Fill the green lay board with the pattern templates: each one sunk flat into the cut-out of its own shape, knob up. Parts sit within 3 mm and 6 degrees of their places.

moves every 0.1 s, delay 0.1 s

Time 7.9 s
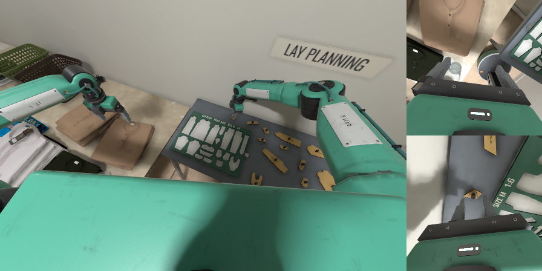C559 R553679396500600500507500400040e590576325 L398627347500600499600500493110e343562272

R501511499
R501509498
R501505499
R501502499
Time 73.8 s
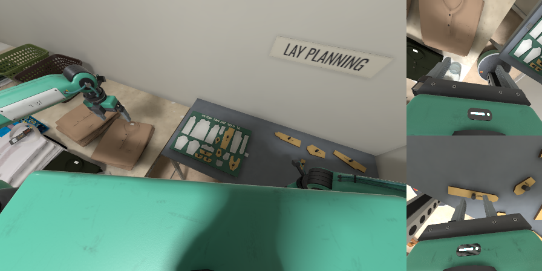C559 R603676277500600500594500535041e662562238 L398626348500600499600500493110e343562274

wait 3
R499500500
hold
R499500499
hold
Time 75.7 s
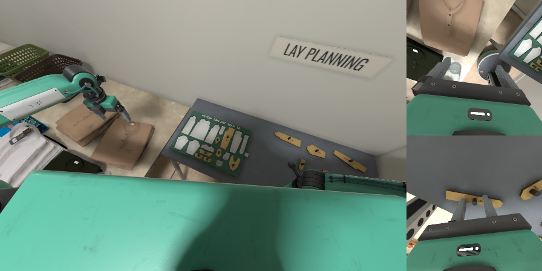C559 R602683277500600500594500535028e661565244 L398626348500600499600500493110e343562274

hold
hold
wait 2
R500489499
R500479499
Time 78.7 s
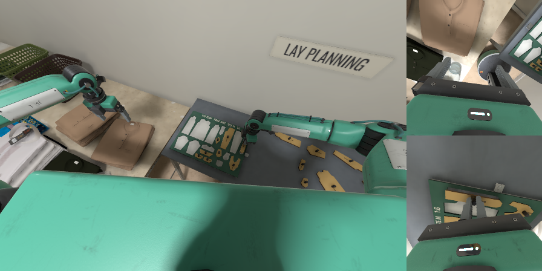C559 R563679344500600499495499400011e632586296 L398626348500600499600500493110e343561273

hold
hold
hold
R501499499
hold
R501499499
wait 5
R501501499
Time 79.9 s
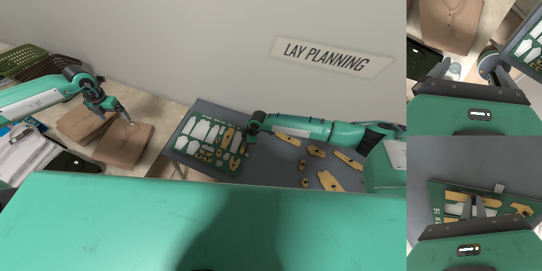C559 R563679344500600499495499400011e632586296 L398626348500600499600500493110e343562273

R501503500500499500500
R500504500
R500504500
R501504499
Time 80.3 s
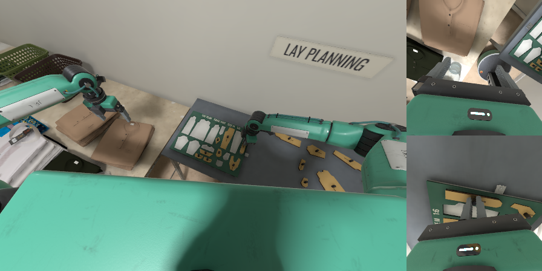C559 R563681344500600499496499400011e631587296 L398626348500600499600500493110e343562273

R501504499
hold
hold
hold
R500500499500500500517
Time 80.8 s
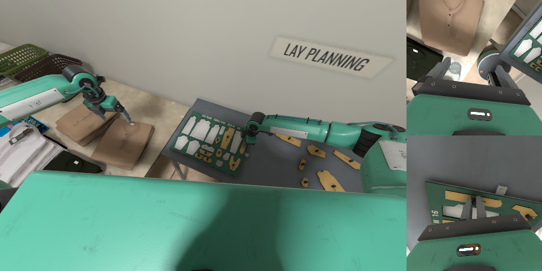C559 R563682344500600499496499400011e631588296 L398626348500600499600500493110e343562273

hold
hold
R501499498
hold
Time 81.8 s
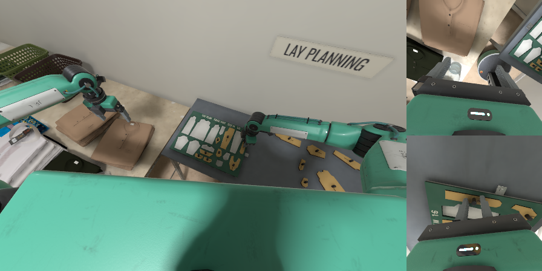C559 R563680344500600499496499400028e632586295 L398626348500600499600500493110e343562273

R515484501500491500500
R526488502500484500500e513486492
R537492504501477500503e516483489
R546495505501472500500
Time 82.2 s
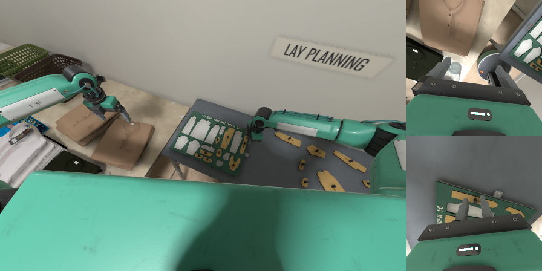C559 R574673346500600500520499402031e638580291 L398626348500600499600500493110e343562273

R553497506500468500500
R555498506500466500500
R555498506500465500504e514487484
R555499506500465500500e512488485
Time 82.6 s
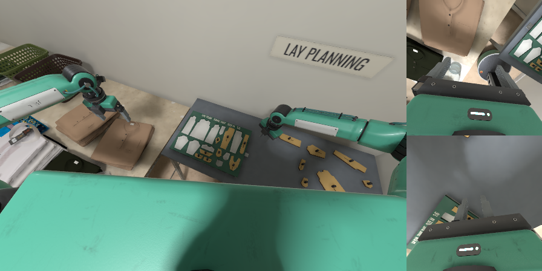C559 R596672348500600500564500423035e646574283 L398626348500600499600500493110e343561273

R555500506500465500500e509492488
R554502506500465499500e507496489
R552502506501466499504e506497490
R548504505501470500500e504498493
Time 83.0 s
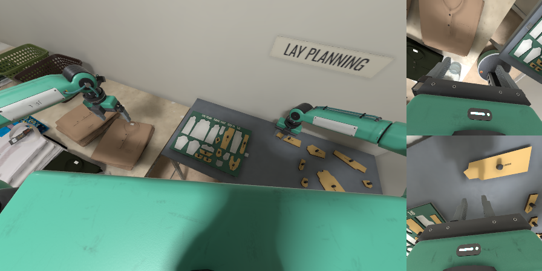C559 R617673351500600500591500459039e650571277 L398626348500600499600500493110e343562273

R540505504500474500500
R529506503500481499500
R518506501500488499500
R508504500500494500500
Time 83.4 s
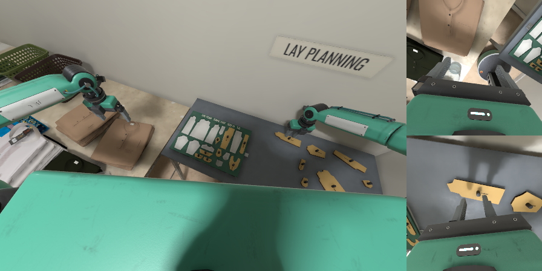C559 R632676353500600500600500492039e650572276 L398626348500600499600500493110e343562273

hold
hold
hold
hold
hold
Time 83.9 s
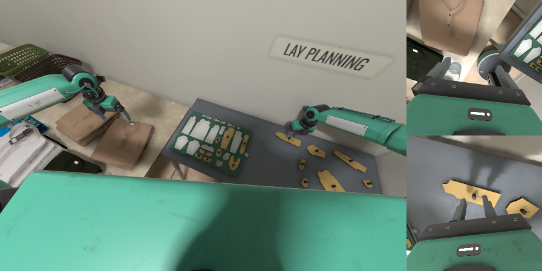C559 R634677353500600500600500495039e650572276 L398626348500600499600500493110e343562273

hold
R499499499
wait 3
R500505499
R500511498
R499512498
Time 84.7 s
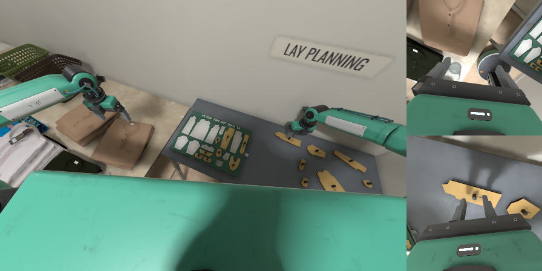C559 R634679353500600500600500495039e649574277 L398626348500600499600500493110e343562273

R499510499
R500508499
R500505499
R500502499
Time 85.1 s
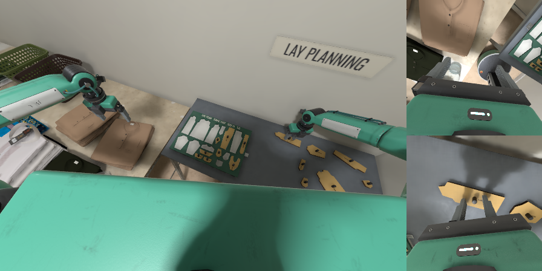C559 R633683353500600500600500495039e648576278 L398626348500600499600500493110e343562273

hold
hold
R500499499500500500461
hold
hold
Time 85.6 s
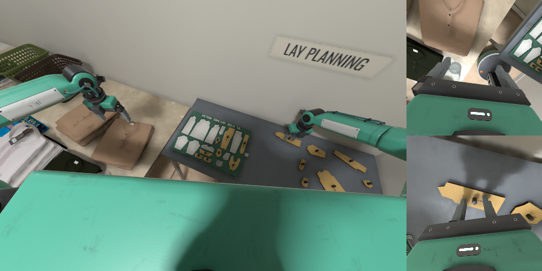C559 R633683353500600500600500495013e648576278 L398626348500600499600500493110e343562273

hold
hold
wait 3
R500488499
R499478499
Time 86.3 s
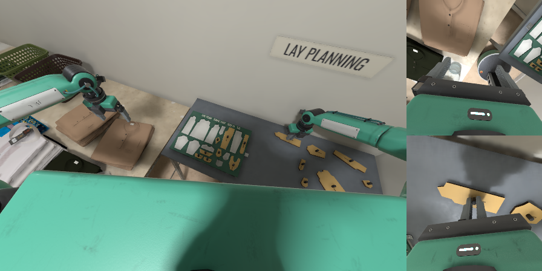C559 R633682353500600500600500495011e649575277 L398626348500600499600500493110e343561273

R493475500501502500500
R485478500500505500500e501489503
R474482501500510500500
R464487502500513500500
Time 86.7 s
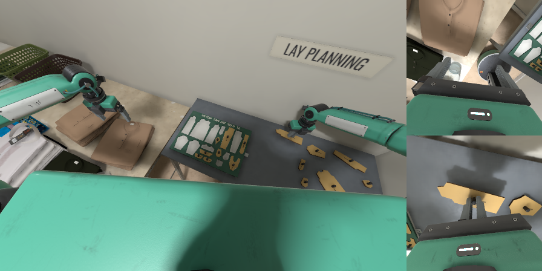C559 R629673354500600500599500489011e650570277 L398626348500600499600500493110e343562273

R455493503500516500500
R449495503500519500500
R445496503500519501500
R445497503500519501500e484504524
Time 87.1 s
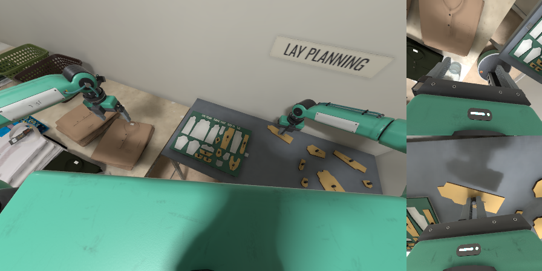C559 R606670355500600500592500462011e646572283 L398626348500600499600500493110e343562273

R445497503500520501500
R446497503500520500500
R447498503500520500500
R446498503500520501500e475509527
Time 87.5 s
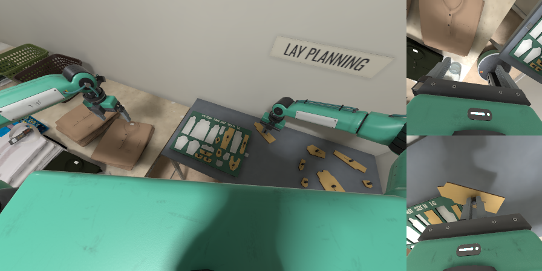C559 R582669357500600500577500436011e638575294 L398626348500600499600500493110e343561273

R446499502500520501500e472508528
R447500503500519500500
R446500503500519500500
R446501502500520500500
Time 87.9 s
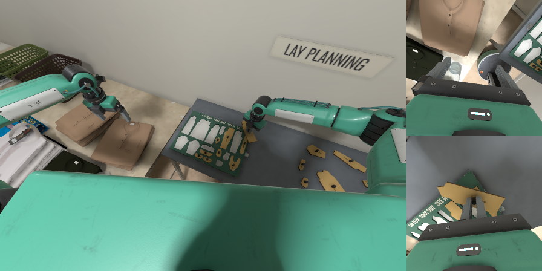C559 R562670359500600500558500419011e625580305 L398626348500600499600500493110e343562273

R447501503501520501500e464512523
R447501503501520501500e462511522
R447501503501520500500e459513521
R448503502500519500500e457514519
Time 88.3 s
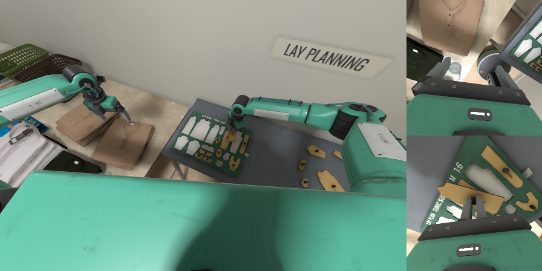C559 R538671360500600500531500405011e609585314 L398626347500600499600500493110e343562273

R453505502500517501500e460513515
R460508502500514501500
R473511501501510500500
R484513500501507500500
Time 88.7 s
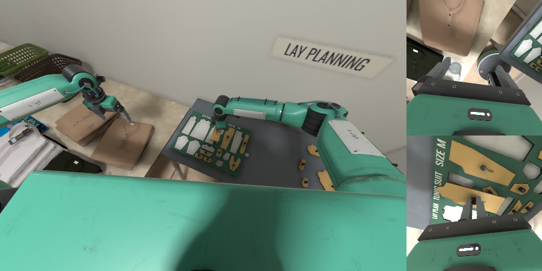C559 R519674362500600500508500400011e595591319 L398626347500600499600500493110e344561273

R493511500
R499509499
R501505499
hold
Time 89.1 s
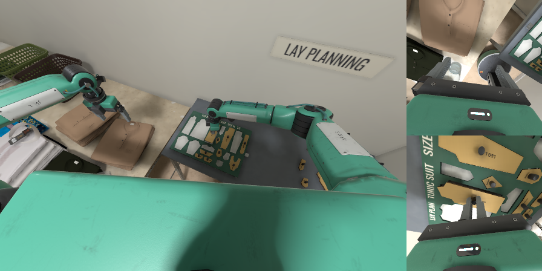C559 R516679362500600501503500400011e592593319 L398626347500600499600500493110e344561273

hold
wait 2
R502498499
hold
hold
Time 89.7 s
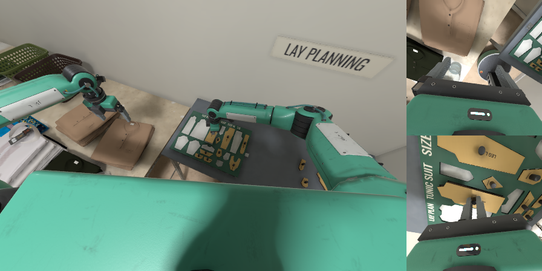C559 R516679362500600501503501400011e592593319 L398626347500600499600500493110e344561273

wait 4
R501501499
R500503499
R500504499
R500505500
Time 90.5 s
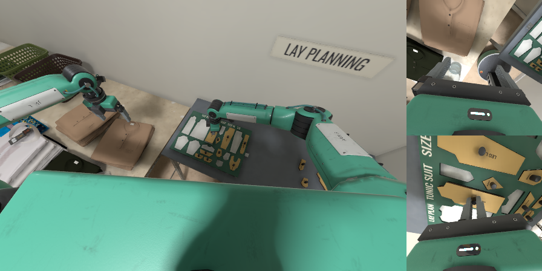C559 R516680362500600501503501400011e592594318 L398626347500600499600500493110e344561273

R501505499
R501504499
hold
hold
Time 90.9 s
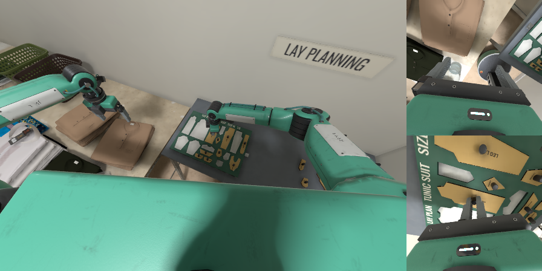C559 R516682363500600500503500400011e591595318 L398626347500600499600500493110e344561273

R501499499500500500517
hold
hold
hold
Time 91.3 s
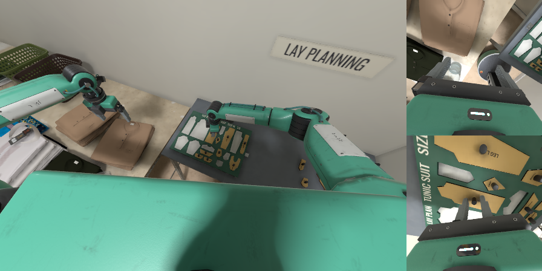C559 R516682363501600500503500400028e591595318 L398626347500600499600500493110e344561273

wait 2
R501491498
R502483498
R508481496501499500500e510488502
R515484493500498500500
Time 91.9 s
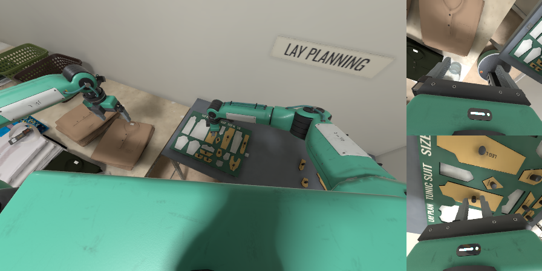C559 R516678362501600501504500400028e594592318 L398626347500600499600500493110e344561273

R525488490500496500500
R535493485500494500503
R544495482500492500500e540491484
R550496479500491500500e543488481
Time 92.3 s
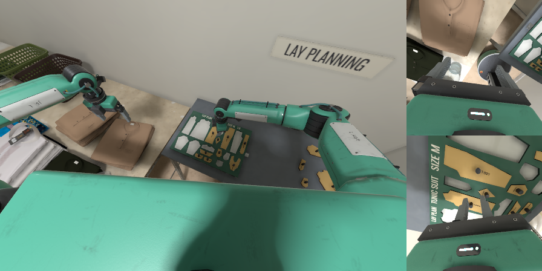C559 R528673357501600501511501401031e608588314 L398626347500600499600500493110e344561273

R552497478500491500500e544488477
R552497478499490500500e542489474
R553498479499490500500e540488472
R552498479500491500503e538488470
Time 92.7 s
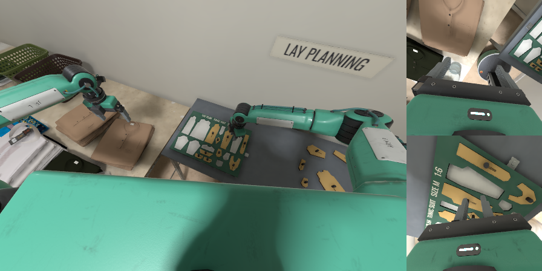C559 R553672347500600501527501404031e627583302 L398626348500600499600500493110e343562273

R553498478500491500500e536487468
R553499478500491500500e534487466
R553499478499491500500e531487465
R552499478499491500500e528486465
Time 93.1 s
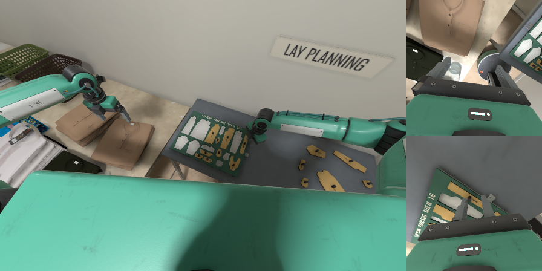C559 R573672339500600501538501408034e643577287 L398626348500600499600500493110e343561273

R552500478500491499500
R552501479500490499500
R552501478500490500503
R552501478500491500500
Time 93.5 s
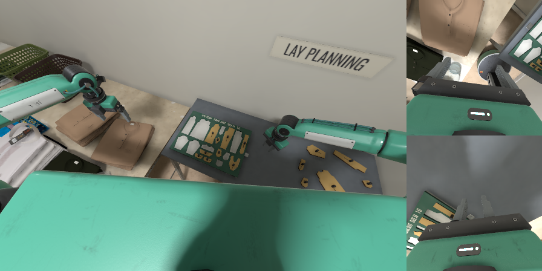C559 R598672329500600501553500415037e653571270 L398626348500600499600500493110e343562273

R552502478500491500500
R551502478500491500500e512487467
R552502478500491499500e510486469
R551503479500491499500
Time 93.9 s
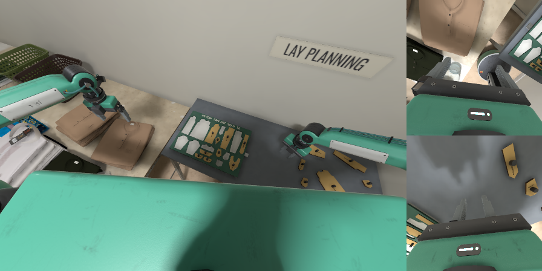C559 R620673320500600501564500423037e659565254 L398626348500600499600500493110e343562273

R546505481500492500503
R538505484500493500500
R527505488500495500500
R517505493500497500500
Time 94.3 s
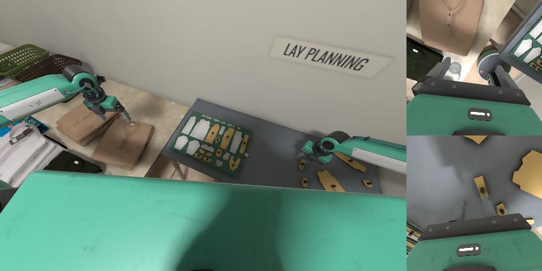C559 R636675313500600500571501430040e661563244 L398626348500600499600500493110e343562274

R508503496
R502501498
hold
hold
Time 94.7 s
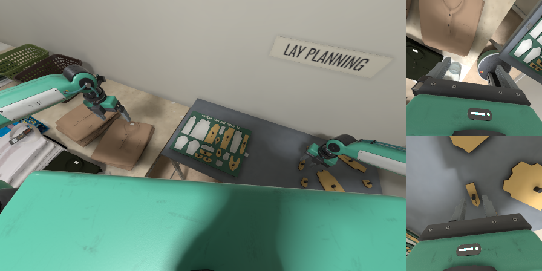C559 R639677312500600500572501431040e661563244 L398626348500600499600500493110e343562273

hold
hold
R498499500
hold
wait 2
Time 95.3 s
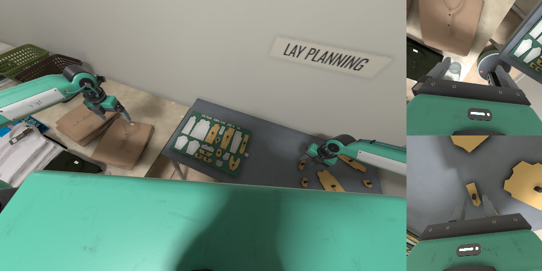C559 R639677312500600500573500431040e661563244 L398626348500600499600500493110e343562273

R498505499
R497511500
R498513500
R500511499
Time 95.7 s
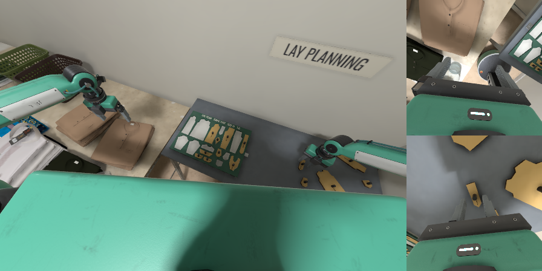C559 R638680312500600500573501431040e661564246 L398626348500600499600500493110e343562274

R500508499
R500505499
hold
hold
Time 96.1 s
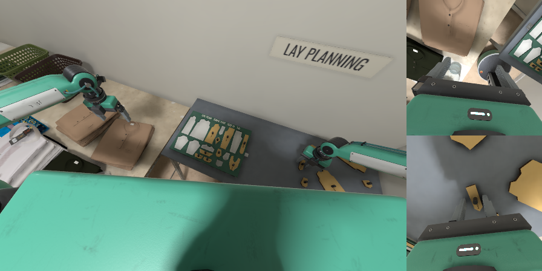C559 R638683312500600500572500431040e660565248 L398626348500600499600500493110e343562273

R500499499500500499460
hold
hold
hold
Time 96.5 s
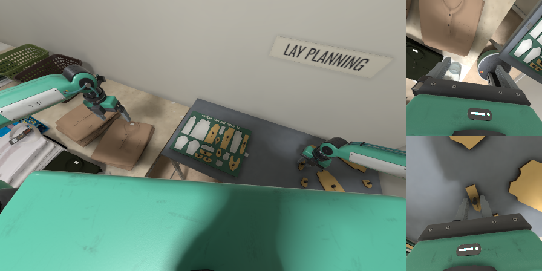C559 R638683312500600500572500431011e660566248 L398626348500600499600500493110e343562273

hold
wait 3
R499489499
R498478500
R494475502500499500500
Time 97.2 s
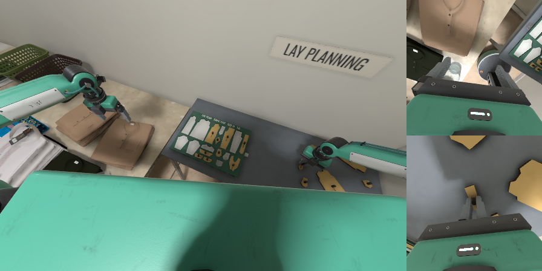C559 R638680312501600500572500431011e661564245 L398626348500600499600500493110e343562273

R487479505
R476484512500499500500
R467488518500498500500e496503523
R458492521500498500500
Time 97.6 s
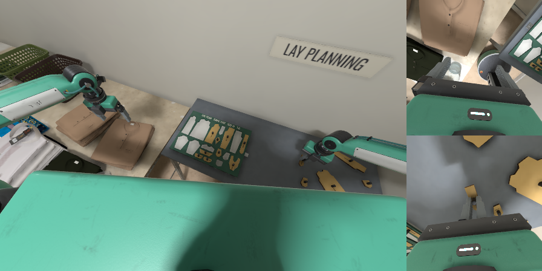C559 R631672317500600500574500432011e660563249 L398626348500600499600500493110e343562274

R453494524500498500500
R450496525500498500500
R450497525500498501500
R450497525501497501500e483509543
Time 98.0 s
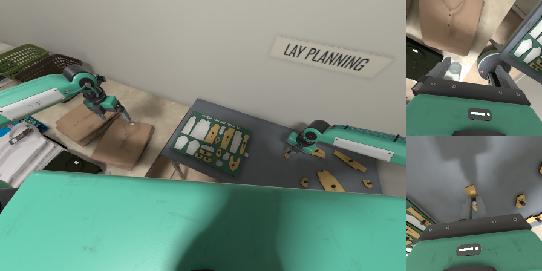C559 R610670327501600500576499435011e656568265 L398626348500600499600500493110e343562273

R450497525501497500500
R450497526500498500500
R450499525500498500500
R451499525501497500500
